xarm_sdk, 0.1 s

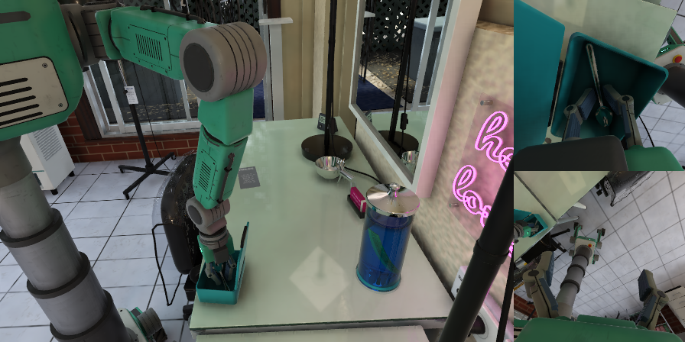R 387 -104 495, 0 0 -100, 0 -100 0, 116. L 294 303 18, 5 -1 -100, -29 -96 0, 15. Base. Camera 786 36 657, -66 55 -52, 67 74 -7
right.set_servo_cartesian([386.8, -104.2, 495.5, 179.9, 0.1, 0.0])
right.set_gripper_position(850)
left.set_servo_cartesian([294.4, 302.9, 18.2, -179.9, -3.0, -17.1])
left.set_gripper_position(112)
base.move(0.0, 0.0, 0.0)

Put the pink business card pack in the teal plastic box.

right.set_servo_cartesian([386.9, -104.3, 495.5, 180.0, 0.1, 0.0])
left.set_servo_cartesian([294.7, 302.7, 18.3, -179.9, -3.0, -17.1])
base.move(-0.1, 0.1, 0.0)
